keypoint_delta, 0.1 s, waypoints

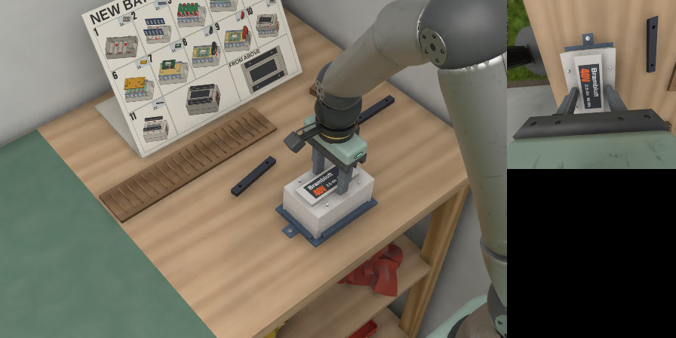R 137 979 837, 1 100 0, -63 1 77, 52. Base. Camera 1065, 0 75 66, 100 0 0

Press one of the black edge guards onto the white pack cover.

R504482505501500497495500504 B500499500
